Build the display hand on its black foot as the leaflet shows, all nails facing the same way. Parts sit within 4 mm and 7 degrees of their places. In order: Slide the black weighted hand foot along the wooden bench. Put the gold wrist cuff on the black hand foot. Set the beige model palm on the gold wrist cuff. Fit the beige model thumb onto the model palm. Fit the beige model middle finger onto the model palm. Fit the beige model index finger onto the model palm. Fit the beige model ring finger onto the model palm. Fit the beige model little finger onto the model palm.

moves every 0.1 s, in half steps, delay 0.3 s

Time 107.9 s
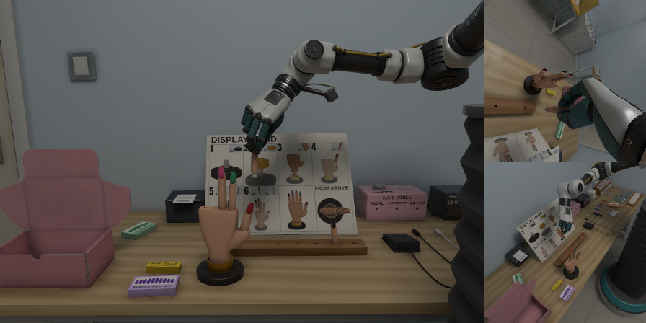C510 R504527461465591525442500418007t516533625i524554625m506557626r490540563l479539557e611484460

R473498485500554500500
R473498485500552500500
R474498484502552499500
R474498484502552499500
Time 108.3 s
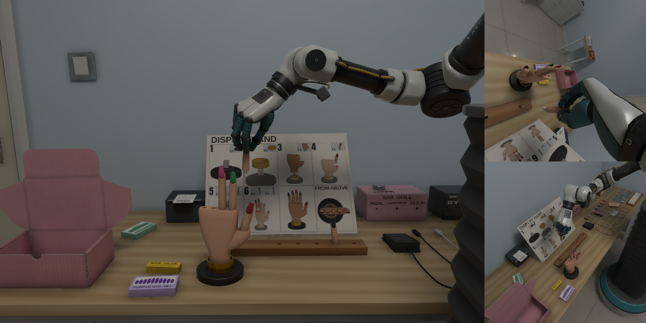C510 R499527459476591535417500445007t516533625i524554625m506557626r490540563l479539557e606501448

R474498484502552499500
R476498482500552500500
R478498481500554500500
R479498480502552499500
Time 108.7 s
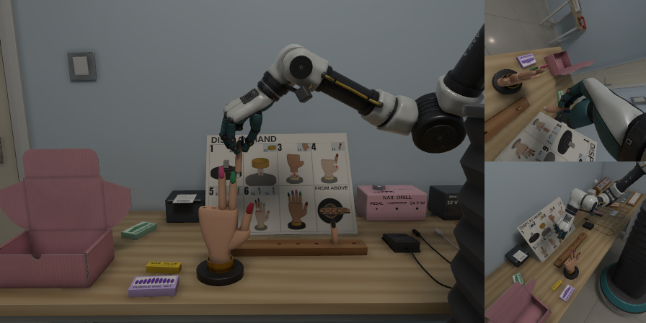C510 R494527457490591540403499477007t516533625i524554625m506557626r490540563l479539557e592515429

R479498480501552497500
R479500480501552497500
R480498477502552499500
R482498476502552499500
